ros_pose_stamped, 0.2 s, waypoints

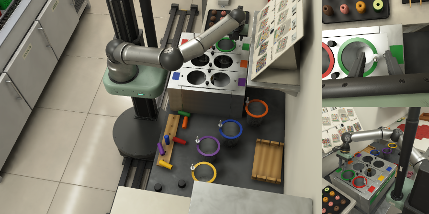R -157 566 247, -40 0 -91, 0 100 0, 40. Base. Camera 1207 606 1501, -56 -21 -80, -21 97 -11
pose: {position: {x: -0.1569, y: 0.5657, z: 0.2471}, orientation: {x: 0.000, y: -0.978, z: 0.002, w: 0.207}}
gripper: {position: 0.0399}
base: {forward: 0.0000, left: 0.0000, turn_left: 0.000}

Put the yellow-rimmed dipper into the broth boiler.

pose: {position: {x: -0.1553, y: 0.5654, z: 0.2696}, orientation: {x: 0.000, y: -0.978, z: 0.002, w: 0.207}}
